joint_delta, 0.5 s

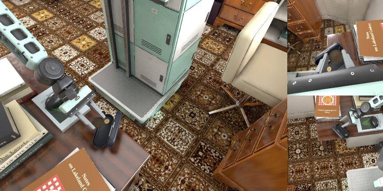R joints 4 84 49 101 -13 0 101, 606 300 128, -7 74 -67, 100 10 0, 43. Torso joints 559. Camera 718 592 674, -46 -35 -81, -64 77 3

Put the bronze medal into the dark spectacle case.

R512624530359400680412494
